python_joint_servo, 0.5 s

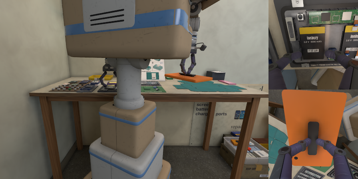R joints 112 19 -116 117 -64 9 36, 333 -165 939, 0 0 -100, -87 50 0, 10, tips 0 -13 144, 0 14 145. L joints 87 44 -121 135 -67 -25 -63, 226 283 825, 0 0 -100, 50 -86 0, 53, tips 0 35 134, 0 -34 135. Torso joints 523. Base. Camera -453 -287 1029, 84 48 -25, 50 -87 1
right.servo_j([1.949, 0.325, -2.027, 2.040, -1.122, 0.154, 0.626])
right.gripper.move(0.010)
right.move_thumb(0.000, -0.013, 0.144)
right.move_index(0.000, 0.014, 0.145)
left.servo_j([1.523, 0.775, -2.105, 2.359, -1.173, -0.437, -1.106])
left.gripper.move(0.053)
left.move_thumb(0.000, 0.035, 0.134)
left.move_index(0.000, -0.034, 0.135)
torso.move(0.523)
base.move(0.000, 0.000, 0.000)

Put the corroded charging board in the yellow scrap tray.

right.gripper.move(0.000)
right.move_thumb(0.000, 0.023, 0.119)
right.move_index(0.000, -0.035, 0.103)
left.servo_j([1.555, 0.760, -2.079, 2.390, -1.207, -0.396, -0.804])
left.gripper.move(0.043)
left.move_thumb(0.000, 0.030, 0.130)
left.move_index(0.000, -0.029, 0.131)
